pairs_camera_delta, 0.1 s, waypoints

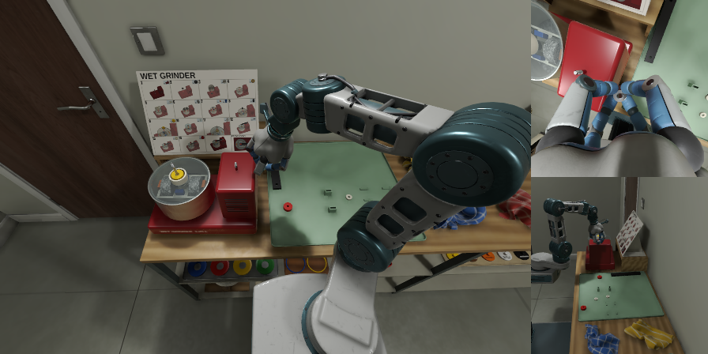R -5 -41 671, -23 42 88, 87 49 -1, 15, tips 0 -16 155, 16 0 156, 0 18 156, -18 0 156. Base. Camera 776, 0 -62 -79

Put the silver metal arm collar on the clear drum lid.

position x=-39 y=-12 z=-17 rotation rx=-0.3 ry=-1.0 rz=-1.7 grip=-15 thumb thumb_x=+0 thumb_y=+15 thumb_z=-8 index index_x=-26 index_y=+1 index_z=-17 middle middle_x=+0 middle_y=-30 middle_z=-20 ring ring_x=+28 ring_y=+1 ring_z=-18 | base forward=+0 left=+0 turn_left=+0.0
